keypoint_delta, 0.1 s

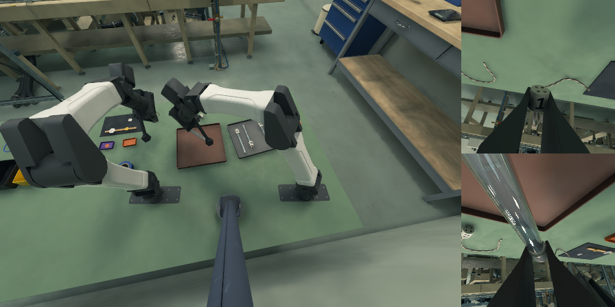R -180 537 414, -46 81 35, -59 1 -81, 17. L -333 521 450, 0 86 52, -100 5 -7, 18. Camera 627, 0 88 48, 100 0 0

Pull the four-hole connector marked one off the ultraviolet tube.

R490515500496498495509500510 L493518487504500499484503497
